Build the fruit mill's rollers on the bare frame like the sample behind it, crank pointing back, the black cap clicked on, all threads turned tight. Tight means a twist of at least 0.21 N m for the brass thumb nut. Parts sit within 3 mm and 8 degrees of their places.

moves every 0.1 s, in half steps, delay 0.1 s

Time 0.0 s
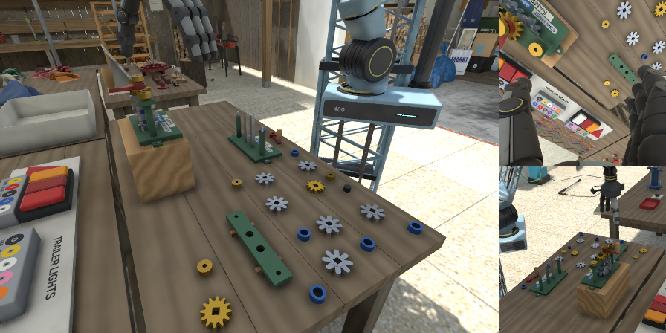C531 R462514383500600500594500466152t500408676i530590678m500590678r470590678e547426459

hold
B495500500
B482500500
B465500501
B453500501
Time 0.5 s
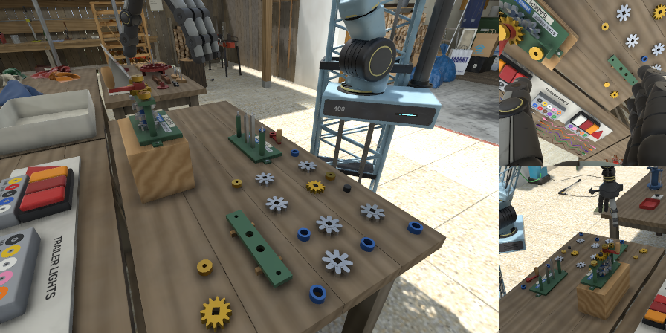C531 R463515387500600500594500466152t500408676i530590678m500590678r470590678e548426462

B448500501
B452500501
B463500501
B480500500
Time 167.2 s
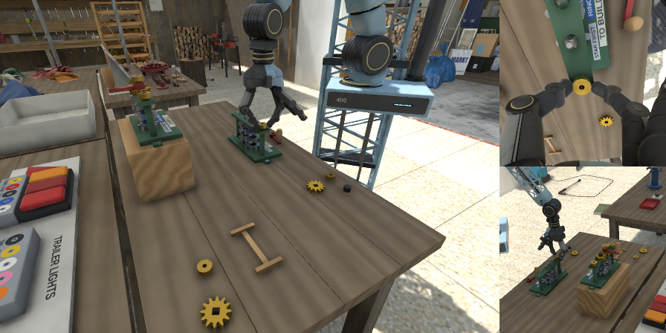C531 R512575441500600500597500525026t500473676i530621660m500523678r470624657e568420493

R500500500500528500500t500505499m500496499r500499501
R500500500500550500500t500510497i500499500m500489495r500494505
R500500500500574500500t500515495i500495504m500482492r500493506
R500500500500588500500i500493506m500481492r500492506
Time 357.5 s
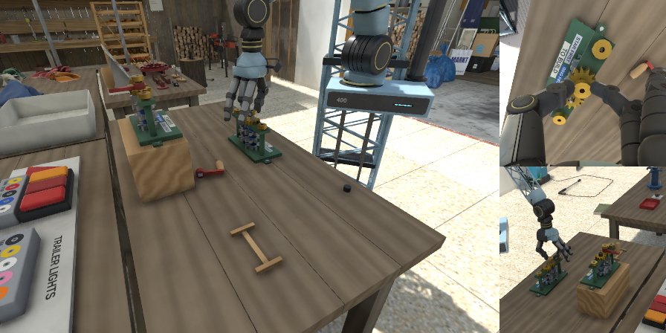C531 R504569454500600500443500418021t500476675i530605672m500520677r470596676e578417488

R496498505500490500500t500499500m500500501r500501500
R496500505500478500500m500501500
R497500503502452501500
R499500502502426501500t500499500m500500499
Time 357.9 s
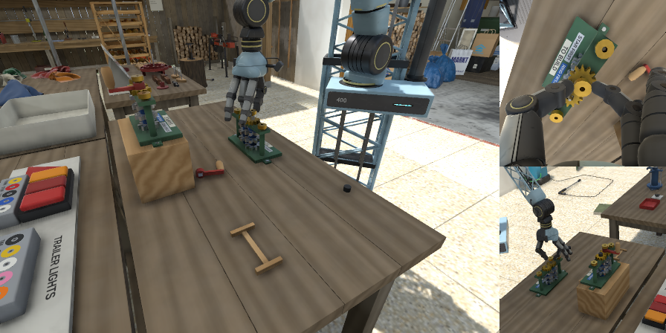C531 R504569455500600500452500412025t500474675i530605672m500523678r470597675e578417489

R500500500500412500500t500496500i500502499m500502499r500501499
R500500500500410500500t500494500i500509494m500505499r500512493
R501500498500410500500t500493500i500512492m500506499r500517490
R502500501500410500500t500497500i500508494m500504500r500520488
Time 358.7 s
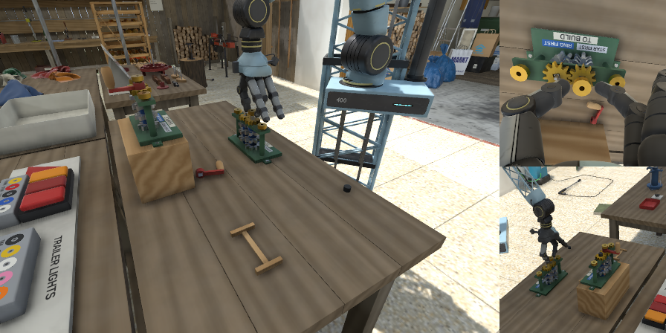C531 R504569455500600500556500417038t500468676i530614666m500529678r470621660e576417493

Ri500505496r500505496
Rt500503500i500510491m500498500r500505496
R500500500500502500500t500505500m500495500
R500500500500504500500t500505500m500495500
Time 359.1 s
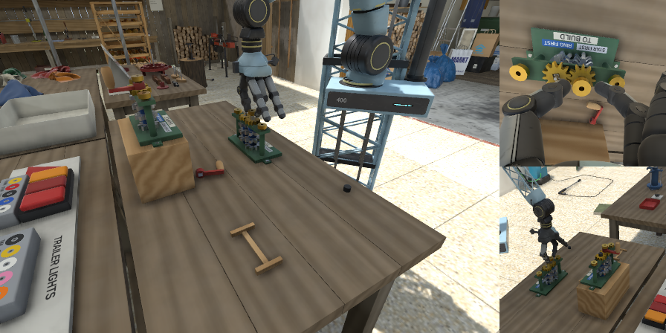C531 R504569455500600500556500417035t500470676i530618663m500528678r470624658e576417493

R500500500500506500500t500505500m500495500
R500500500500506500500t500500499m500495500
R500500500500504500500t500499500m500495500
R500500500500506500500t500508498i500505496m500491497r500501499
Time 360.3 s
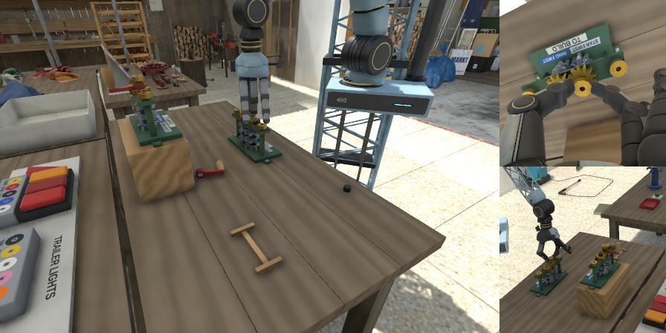C531 R504569455500600500512500401021t500476675i530608670m500520677r470606672e576417491

R500498500500506500500i500494504
R500498500500536500500
R500498500500568500500
R501498498500562500500i500500499r500502498
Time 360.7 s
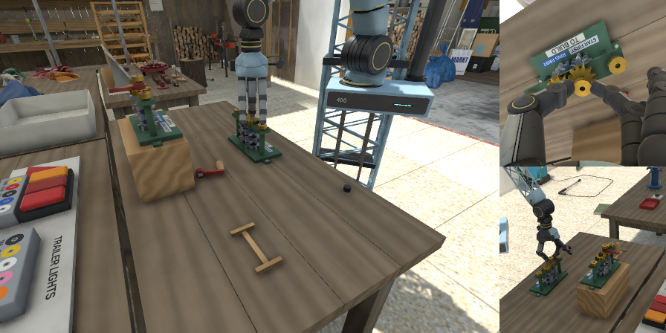C531 R504569455500600500497500400021t500476675i530602674m500521677r470606672e576417491

R503500499500532500500
R496500500i500500499
Ri500496502
Ri500494503
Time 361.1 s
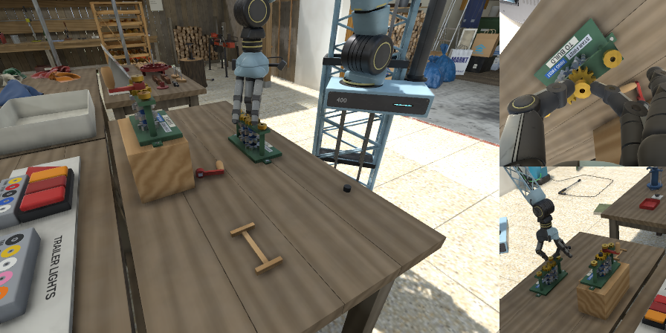C531 R505569455500600500476500403021t500476675i530601673m500520677r470602674e577417490

R493498501502474501500
R493498501502438501500
R493500501499414502500
R491498500499408502500
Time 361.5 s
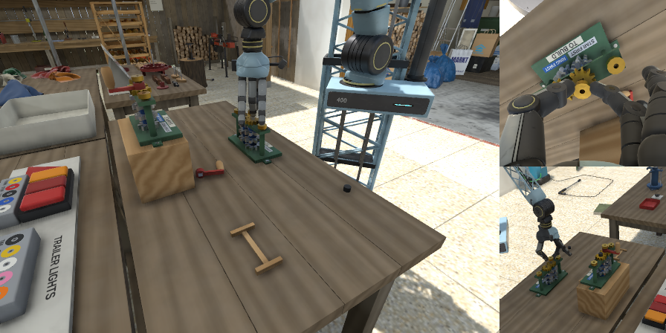C531 R505569455501600500502500400020t500476675i530596676m500520677r470602674e577417490

R490498498499406502500
R491500496500404500500
R491498496500404500500
R492498494499404502500
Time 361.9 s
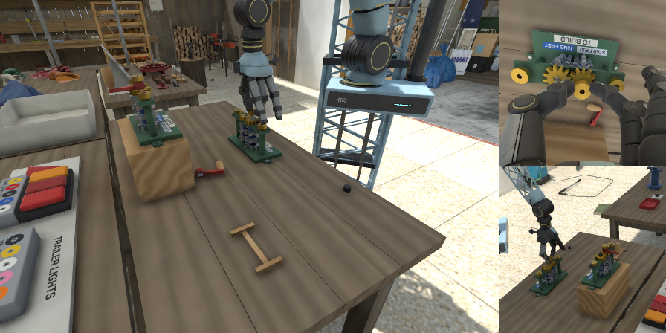C531 R505569456501600500563500422020t500477675i530596676m500520677r470602674e576417493

R493500492499406502500
R493500490499406502500
R496500489500406500500
R497498488498406499500e488502517
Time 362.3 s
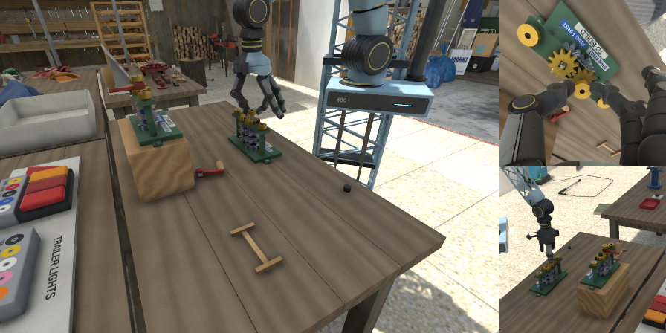C531 R504569457500600501597500476020t500477675i530596676m500520677r470602674e575417495

R499500488498430499500
R501500487497466501500
R503500488499490502500
hold
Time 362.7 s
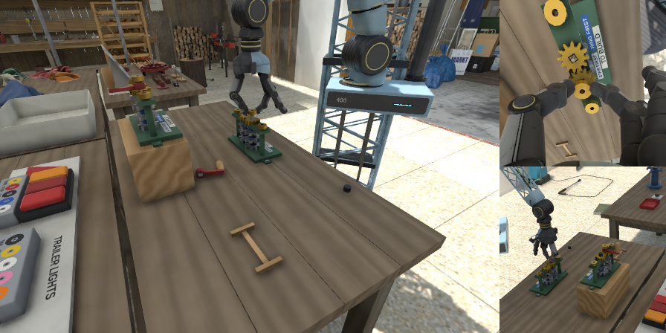C531 R503569457500600500599500515020t500477675i530596676m500520677r470602674e573418497

Rt500526488i500499500m500463480r500506497
R501500487500500500500t500512496m500482493r500503499
R501500487500502500500t500499500i500501500m500499500r500499500
R503500488498506499500i500501500m500500501r500497502
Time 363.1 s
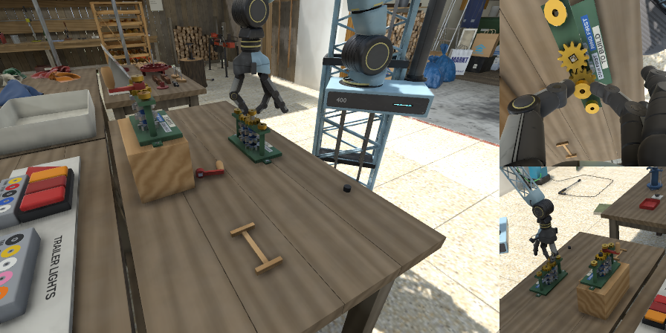C531 R503569456500600501599500514021t500476675i530594676m500521677r470605672e573418497

R502500490497514501500m500499500
R501500494499538502500t500500499m500499499
R502500496500566500500t500499500i500505497m500500499r500506496
R501500498500586500500t500496500i500509495m500504499r500508495
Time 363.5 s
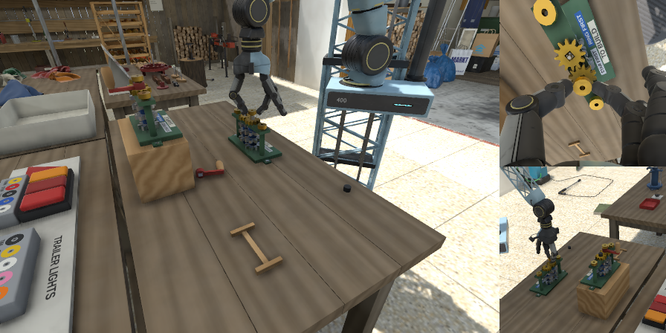C531 R504569455500600500600500494027t500473676i530596676m500523678r470602674e574417497

R500500500500592500500t500495500i500517490m500506500r500512492
R502500501500592500500i500519488r500516488
R500500500500590500500t500498500i500517488r500511492
R499500502500590500500i500511491r500506495
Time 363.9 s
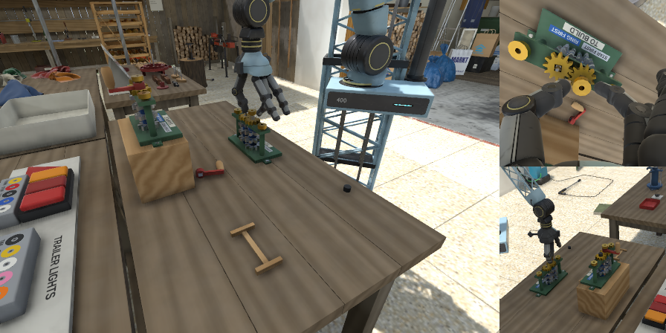C531 R504569455500600500576500434036t500469676i530615665m500528678r470613667e575417494

R499500502500588500500i500507494r500505496
R500500500500588500500r500507494
R500500500500588500500r500507494
R500500500500588500500i500501499
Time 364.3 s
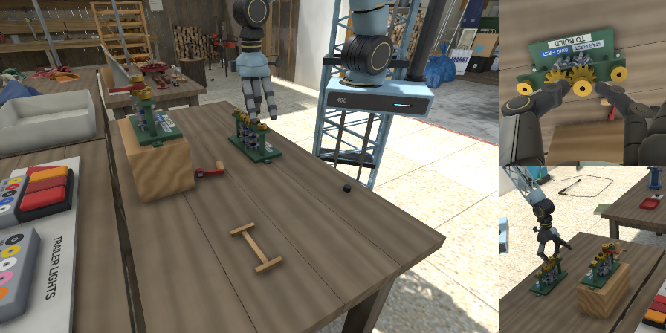C531 R504569455500600500521500402037t500468676i530624658m500529678r470621661e576417492

R500500500500588500500
R500500500500588500500
R500498500500588500500r500501499
R500498500500588500500
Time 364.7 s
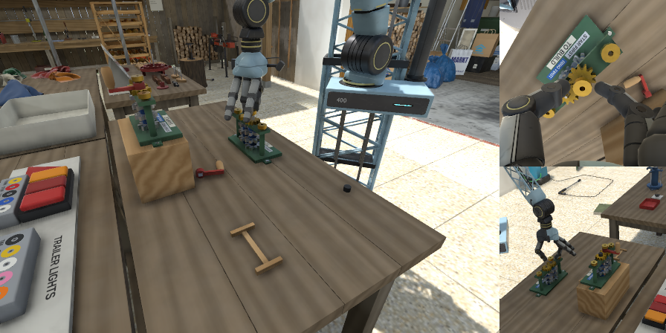C531 R504569455500600500459500409037t500468676i530624657m500529678r470624658e577417490

R500500500500590500500
R502500501500590500500
R500500500500592500500
R500500500500592500500
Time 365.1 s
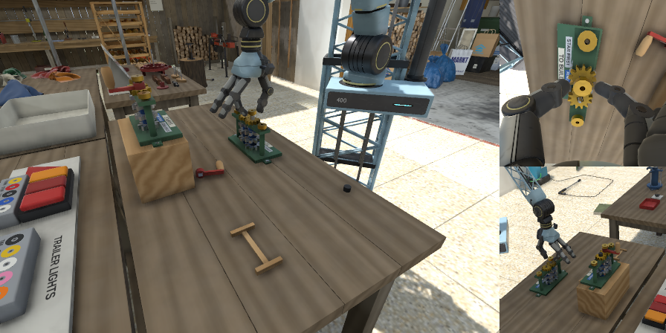C531 R504569455500600500412500452037t500468676i530624657m500529678r470625657e578418487

R501500498500592500500
R501500498500590500500
R502500501500590500500
R500500500500592500500
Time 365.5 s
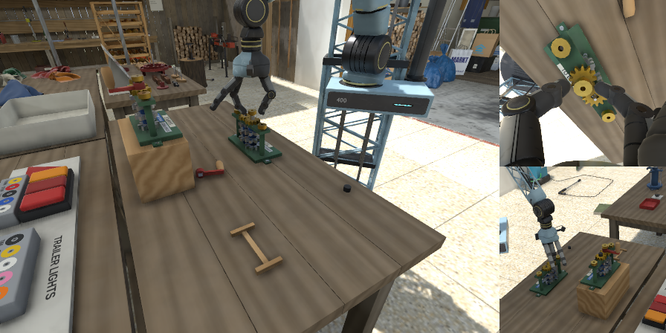C531 R504569455500600500401500516037t500468676i530624657m500529678r470625657e580418485

R500500500500592500500
R500500500500592500500
R500500500500592500500
R500500500500592500500
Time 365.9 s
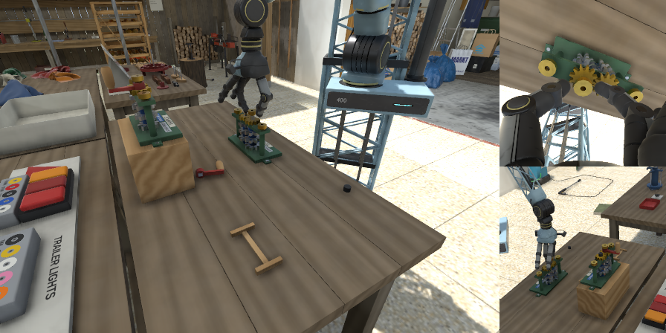C531 R504569455500600500433500574037t500468676i530624657m500529678r470625657e581418482

R500500500500592500500
R500500500500592500500
R500500500500592500500
R500500500502590501500
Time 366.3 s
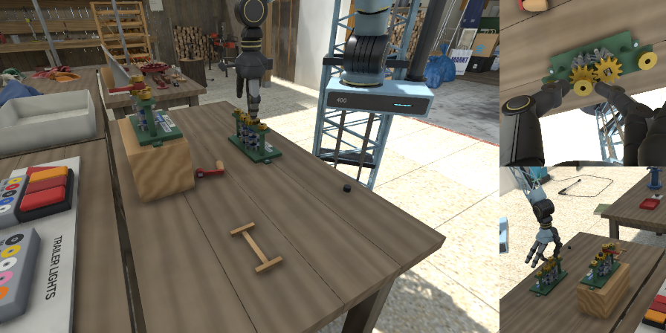C531 R504569455500600499493501600037t500468676i530624657m500529678r470625657e583418478

R500500500502582501500
R498500499500552500500e501502494
hold
hold
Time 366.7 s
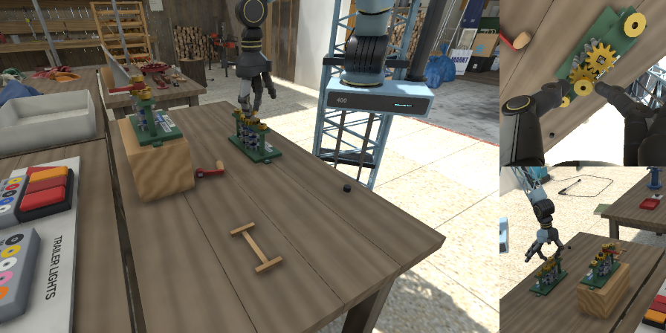C531 R504569455500600500540500592037t500468676i530624657m500529678r470625657e584419475

hold
R504500500500496500500t500502500m500499500
R505500502t500505500m500496500
R504500502500496500500
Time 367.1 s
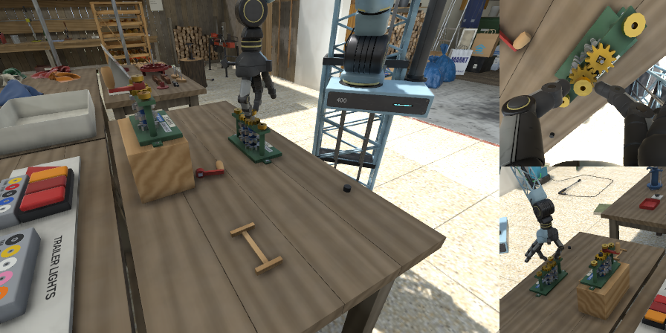C531 R504569455500600500538500592036t500469676i530624657m500528678r470625657e584419475

R502500501500494500500t500505500m500496500
R500500500500494500500t500505500m500496500
R500500500500492500500t500502500m500496500
R500500500500472500500t500499500m500496500
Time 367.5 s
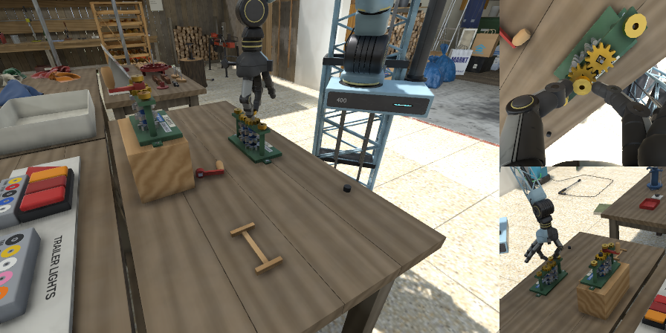C531 R504569455500600500535500594026t500474676i530624657m500523678r470625657e584419476

R500500500500450500500t500501500m500501500
R500498500500428500500t500506498i500498502m500493498r500498502
R500498500500414500500t500512496i500495504m500486495r500493506
R500500500500408500500t500515495i500493506m500480492
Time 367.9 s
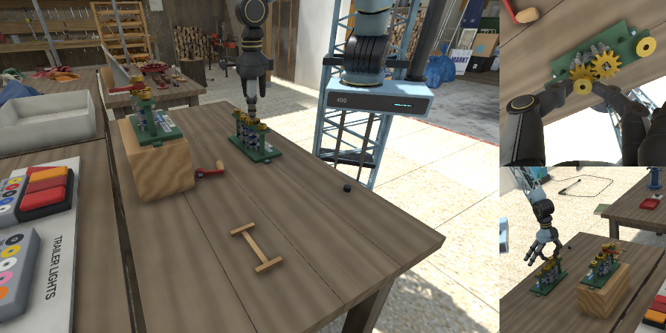C531 R504569455500600500496500600025t500474676i530623658m500523678r470624658e583418478

R500500500500408500500i500492506m500480492r500492506
R500498500500408500500i500492506r500492506
R501498498500408500500i500492506r500492506
R501498498500408500500i500492505r500492505
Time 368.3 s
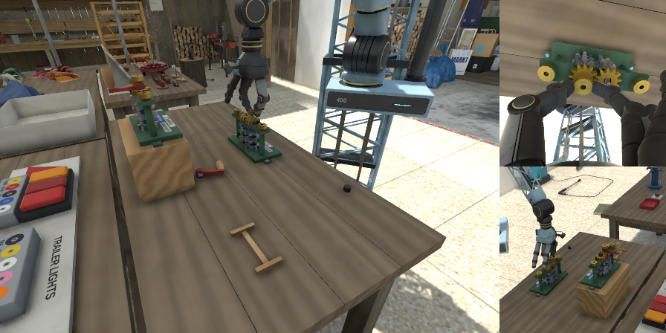C531 R504569456500600500435500576023t500476676i530614665m500522678r470614666e582418481

R501498498500408500500i500492505m500479492r500492505
R501498498500408500500i500492505r500492505
R501498498500408500500i500492505r500492505
R502498496498408499500i500492504m500479492r500493504
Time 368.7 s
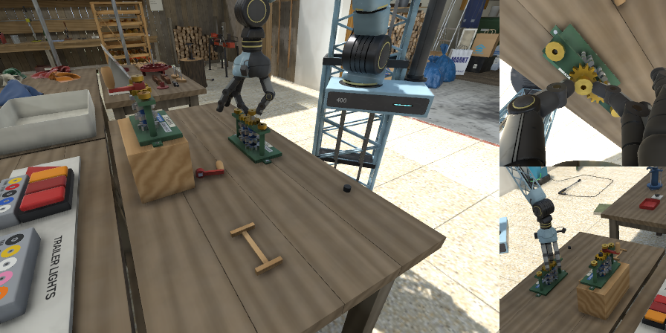C531 R504569456499600500402499520023t500476675i530604671m500523678r470604672e580418484

R502498496499410497500i500492504r500496502
R502498496501412498500
R503500497500412500500i500496502r500498500
R503500497500410500500
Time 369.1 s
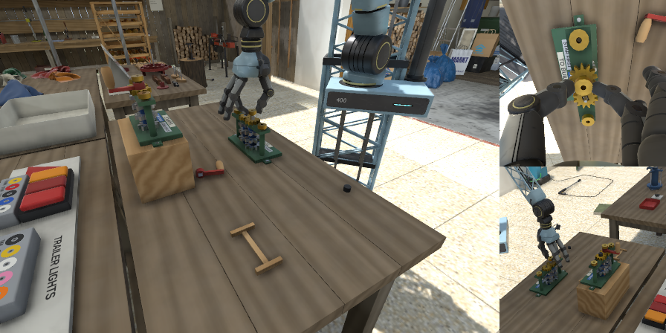C531 R504569456500600500410500457023t500476675i530596676m500522678r470599675e579418487

R504498495500410500500r500497501
R504500495501412498500
R506500496501412498500
R505500498501412498500
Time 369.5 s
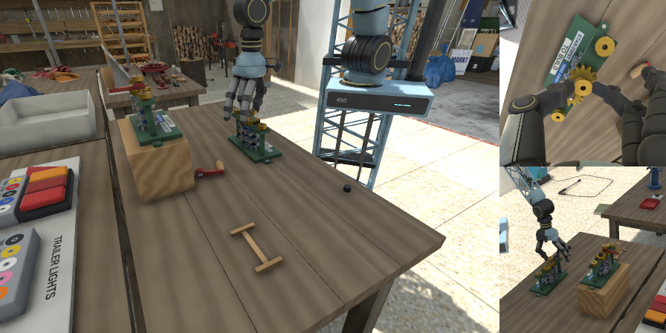C531 R503569455500600500453500412023t500476675i530595676m500522678r470596676e578417489

R505498498498410499500
R505500498498410499500
R505500498500412500500
R505500498501412498500
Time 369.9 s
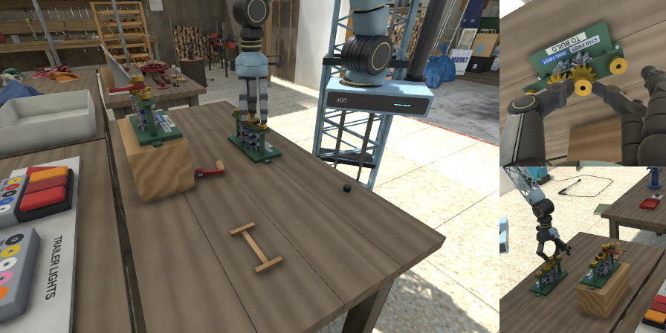C531 R503569455499600499516499401022t500476676i530595676m500522678r470595676e577417491

R507500499501410498500
R506500501501410498500
R506500501500412500500
R504500500500412500500
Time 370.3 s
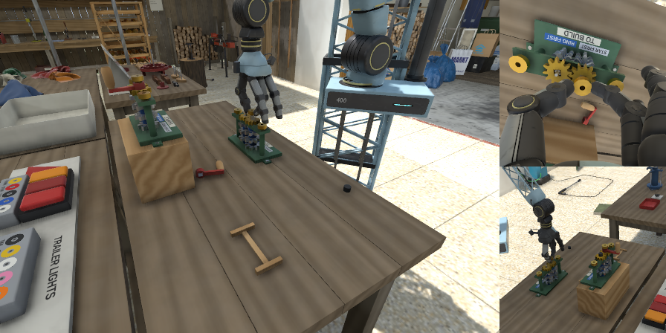C531 R504569455500600500572500431022t500475676i530595676m500521677r470595676e576417493

R504500500500412500500
R504500500501412498500
R504500502501412498500
R504500502500422500500
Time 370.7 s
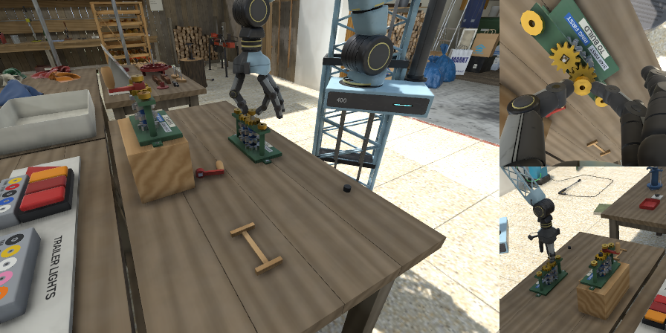C531 R504569455500600500599500487022t500475676i530595676m500521677r470595676e575417495

R504500502500454500500
R504500502500484500500
hold
hold
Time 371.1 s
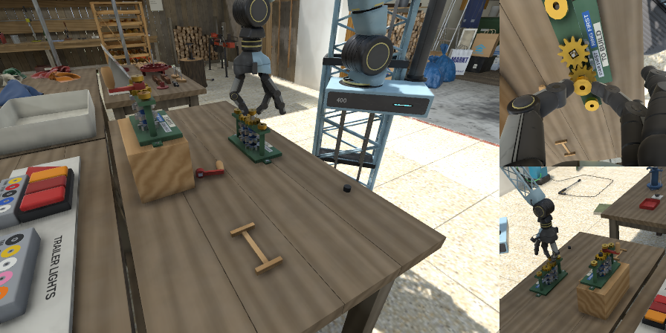C531 R504569455500600500599500516022t500475676i530595676m500521677r470595676e574417497

Rt500509497m500487495
R502500501501506498500t500502499m500497499
R502500501501512498500t500499500m500501500
R502500501500522500500
R502500501500550500500m500501500
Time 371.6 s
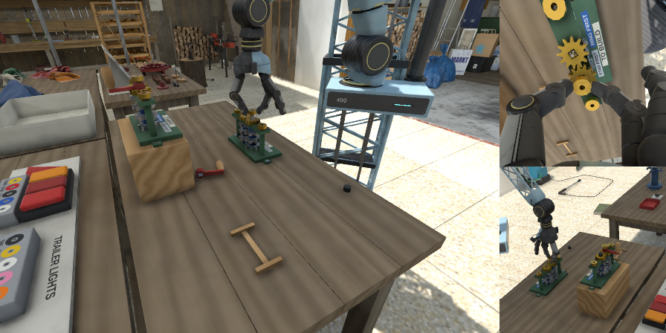C531 R504569455500600500599500512025t500474676i530595676m500522678r470595676e574417496

R502500501500576500500t500499500m500501500
R502500501500590500500t500497500m500504500
R502500501500590500500t500495500i500512494m500505500r500512494
R502500501500588500500t500495499i500517491m500505500r500517491
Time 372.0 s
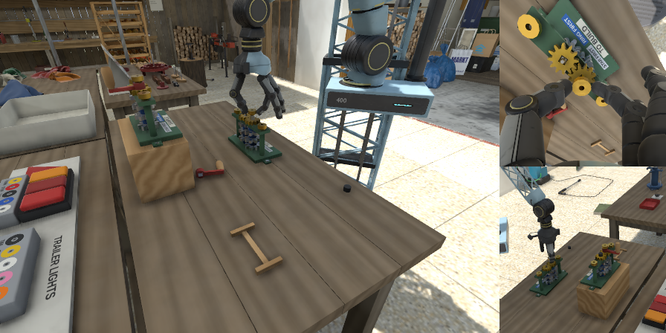C531 R504569455500600500594500466029t500472676i530595676m500524678r470595676e575417495

R500500500500588500500i500517490r500517490
R500498500500588500500t500499500i500516489r500516489
R500498500500588500500t500501500i500514490r500513490
R500500500500588500500i500510492
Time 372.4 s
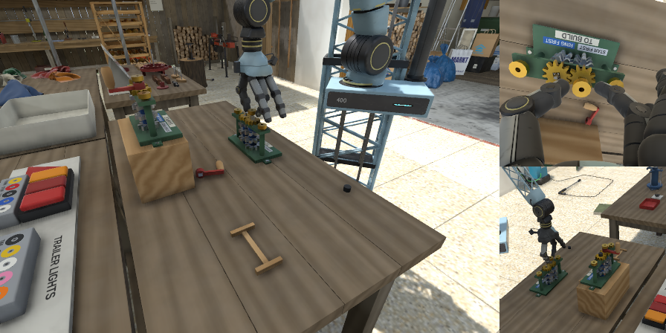C531 R504569455500600500555500417038t500467675i530614666m500529678r470615665e576417493

R500500500500590500500r500504496
R500500500500588500500i500503498r500503497
R500500500500588500500r500504496
R500500500500588500500r500503497
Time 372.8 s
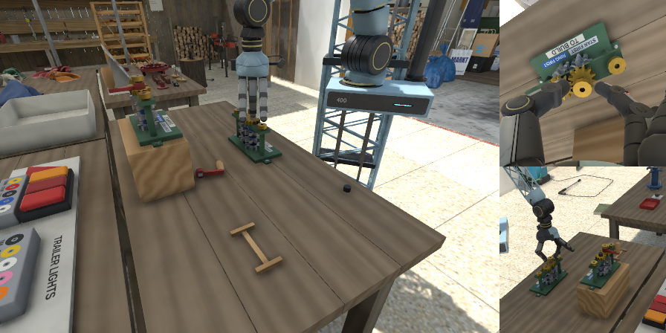C531 R504569455500600500494500400037t500468676i530624657m500529678r470621660e577417491

R500500500500588500500r500505496
R500500500500588500500i500501499r500503497
R500500500500588500500r500504496
R500500500500588500500r500502498
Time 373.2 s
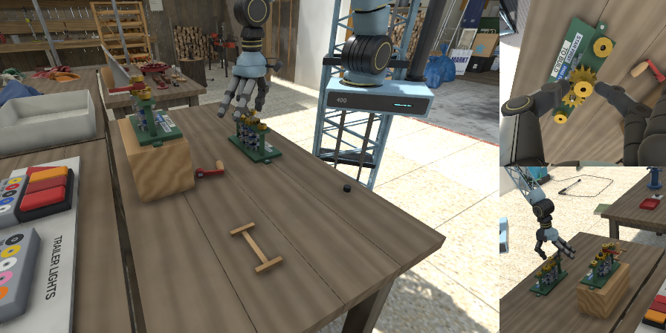C531 R504569455500600500436500423037t500468676i530623658m500529678r470623658e578417488

R502500501500588500500i500502498r500501499
R502500501500590500500
R500500500500592500500
R500498500500592500500
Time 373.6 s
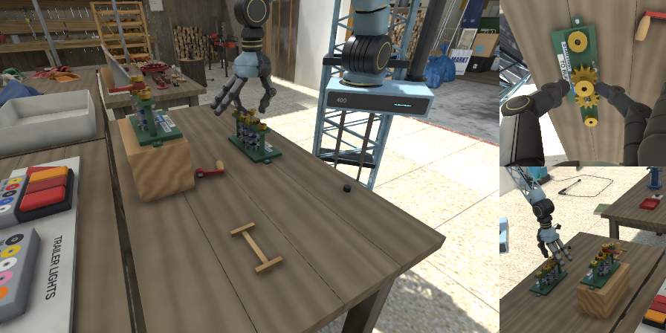C531 R504569455500600500403500477037t500468676i530623659m500529678r470625657e580417486

R500500500500592500500
R500500500500592500500e503500493
R500500500500592500500
R500500500500592500500
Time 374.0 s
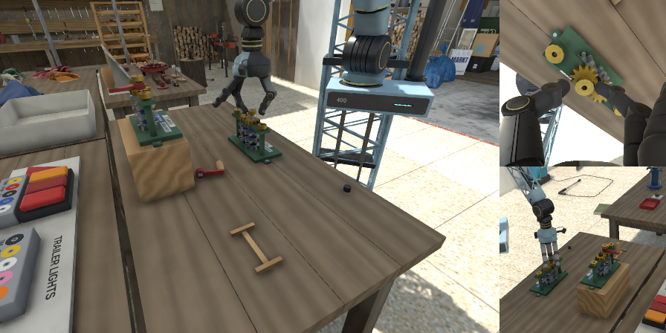C531 R504569455500600500409500542037t500468676i530623659m500529678r470625657e581418483

R500500500500592500500
R500500500500592500500
R500500500500590500500
R500500500500590500500
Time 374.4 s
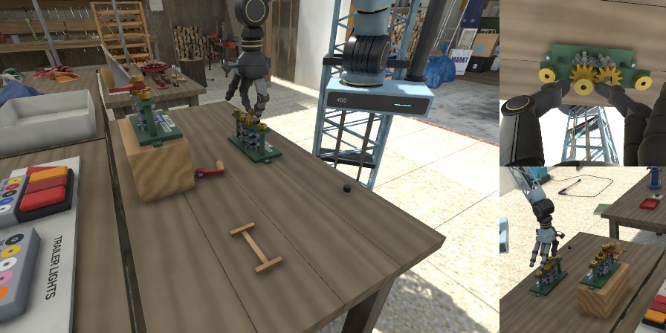C531 R504569455500600500455500589037t500468676i530623659m500529678r470625657e582418481

R500500500500592500500
R500500500500592500500
R500500500500580500500
R500500500500548500500
